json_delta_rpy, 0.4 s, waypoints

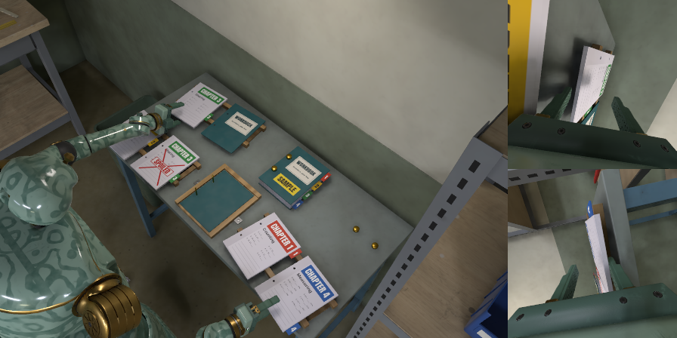R 421 -404 50, 96 -21 -16, -16 2 -99, 53. L 708 406 54, 90 10 -42, 41 5 91, 74. Base. Camera 62 -676 1353, 42 42 -81, 71 -70 1

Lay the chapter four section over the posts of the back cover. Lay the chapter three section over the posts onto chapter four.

{"right": {"position": {"x": 0.0, "y": 0.0, "z": 0.2}, "rotation": {"roll": -0.3, "pitch": 0.3, "yaw": 0.5}, "grip": 0.00}, "left": {"position": {"x": 20.1, "y": 1.9, "z": -0.2}, "rotation": {"roll": 0.1, "pitch": -0.1, "yaw": 0.1}}, "base": {"forward": 0.0, "left": -0.1, "turn_left": 0.0}}
